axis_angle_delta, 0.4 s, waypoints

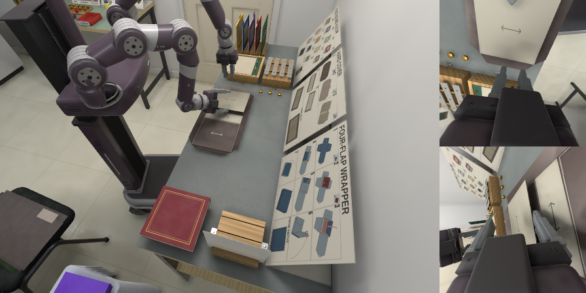R 484 42 882, 78 49 -39, -13 -49 -86, 84. L 498 191 928, 8 -2 -100, -96 26 -8, 28. Base. Camera 495 -797 1604, -4 61 -79, 100 2 -3

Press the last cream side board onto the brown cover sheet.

right position: -0.6 -2.3 0.7
left position: 0.0 0.0 0.0; rotation: 1.00 -0.01 0.04 0.1
base: 0.0 0.0 0.0
